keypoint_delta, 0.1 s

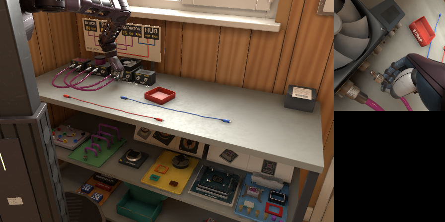R -259 553 1375, -33 94 11, 84 34 -43, 7, tips 12 28 104, 21 48 105, 5 48 106, -9 36 47, -18 35 43. Base. Camera 592, 1 48 88, 100 -2 0

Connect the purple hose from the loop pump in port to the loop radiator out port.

R501500503506502496494497502t507541475i494479489m498478486r500499501l501499501 B500500500
